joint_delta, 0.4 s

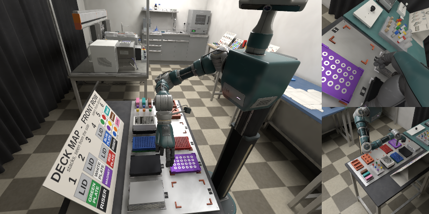R joints 53 31 -71 113 64 -64 -6, 414 79 85, 0 0 -100, 19 98 0, 88, tips 15 -4 125, 24 98 125, 6 100 125, -10 41 66, -21 39 60. Torso joints 783. Base. Camera 595 481 613, -27 -79 -55, -96 29 5

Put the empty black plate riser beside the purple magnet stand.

R525474521337588523351501t500499500i500501500m500498500r500499500l499500500
